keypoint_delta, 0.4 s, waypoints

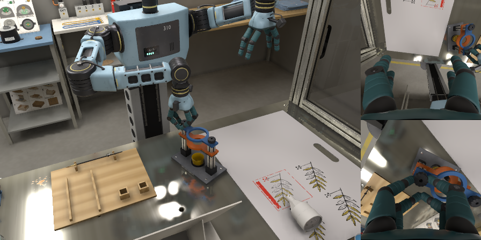R -16 623 865, 1 100 1, 91 -1 -41, 20, tips 19 -18 129, 19 18 131, -19 5 125, -19 -4 125. L 261 388 972, 0 100 0, -87 0 -49, 112, tips 19 66 131, 19 -66 131, -19 -66 131, -19 66 131. Base. Camera 794, -2 57 82, 100 4 0

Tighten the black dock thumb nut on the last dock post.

R488500516538499509467499491t500526487i500459474m500475483r500524483 L500500500500500500500500500 B500500500
